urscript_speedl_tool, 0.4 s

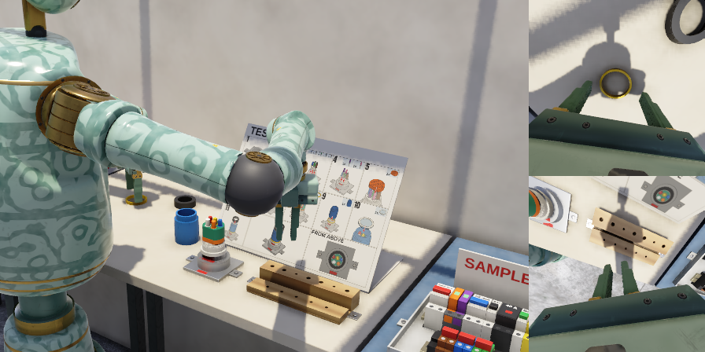R 54 592 1185, -1 100 0, 100 1 4, 17. L -345 716 1675, -1 100 1, 40 1 -92, 85. Base. Camera 748, 1 37 93, 100 -2 0

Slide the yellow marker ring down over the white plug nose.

speedl(in_tool([0.000, 0.000, 0.000, 0.00, 0.00, 0.00]), a=5) # right
rq_move(216) # right
speedl(in_tool([0.012, -0.007, 0.042, 0.00, 0.00, 0.00]), a=5) # left
rq_move(59) # left
set_base([0.000, 0.000, 0.000])
